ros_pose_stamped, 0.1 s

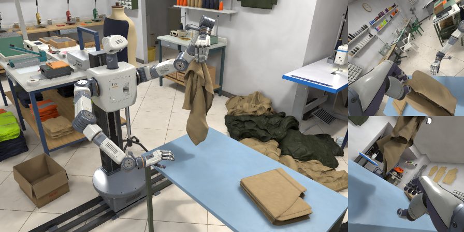R 685 -63 809, 26 72 -65, 22 61 76, 56, tips 15 11 124, 22 82 126, 4 82 125, -13 83 121, -27 85 109. L 621 211 1302, 10 -14 -99, -56 81 -17, 0, tips 16 -33 123, 21 -47 125, 3 -44 124, -12 -47 122, -28 -88 110. Base. Camera 1645 -830 1725, -68 57 -46, 65 76 0
right_pose: {position: {x: 0.6848, y: -0.0626, z: 0.8091}, orientation: {x: 0.156, y: 0.894, z: 0.414, w: 0.075}}
right_gripper: {position: 0.0557}
right_thumb: {thumb_x: 0.0147, thumb_y: 0.0114, thumb_z: 0.1241}
right_index: {index_x: 0.0215, index_y: 0.0822, index_z: 0.1258}
right_middle: {middle_x: 0.0038, middle_y: 0.0821, middle_z: 0.1253}
right_ring: {ring_x: -0.0126, ring_y: 0.0826, ring_z: 0.1214}
right_little: {little_x: -0.0273, little_y: 0.0845, little_z: 0.1092}
left_pose: {position: {x: 0.6205, y: 0.2106, z: 1.3019}, orientation: {x: -0.300, y: 0.950, z: -0.082, w: 0.027}}
left_gripper: {position: 0.0000}
left_thumb: {thumb_x: 0.0164, thumb_y: -0.0330, thumb_z: 0.1231}
left_index: {index_x: 0.0214, index_y: -0.0468, index_z: 0.1245}
left_middle: {middle_x: 0.0032, middle_y: -0.0438, middle_z: 0.1238}
left_ring: {ring_x: -0.0122, ring_y: -0.0473, ring_z: 0.1221}
left_little: {little_x: -0.0275, little_y: -0.0876, little_z: 0.1097}
base: {forward: 0.0000, left: 0.0000, turn_left: 0.000}

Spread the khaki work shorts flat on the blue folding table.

right_pose: {position: {x: 0.6846, y: -0.0626, z: 0.8093}, orientation: {x: 0.156, y: 0.894, z: 0.414, w: 0.075}}
right_gripper: {position: 0.0555}
right_thumb: {thumb_x: 0.0149, thumb_y: 0.0115, thumb_z: 0.1242}
right_middle: {middle_x: 0.0040, middle_y: 0.0822, middle_z: 0.1259}
right_ring: {ring_x: -0.0126, ring_y: 0.0826, ring_z: 0.1213}
right_little: {little_x: -0.0278, little_y: 0.0847, little_z: 0.1096}
left_pose: {position: {x: 0.6200, y: 0.2103, z: 1.3027}, orientation: {x: -0.299, y: 0.950, z: -0.081, w: 0.028}}
left_thumb: {thumb_x: 0.0195, thumb_y: -0.0635, thumb_z: 0.1092}
left_index: {index_x: 0.0182, index_y: -0.0291, index_z: 0.1154}
left_middle: {middle_x: 0.0053, middle_y: -0.0380, middle_z: 0.1199}
left_ring: {ring_x: -0.0121, ring_y: -0.0479, ring_z: 0.1219}
left_little: {little_x: -0.0274, little_y: -0.0883, little_z: 0.1098}
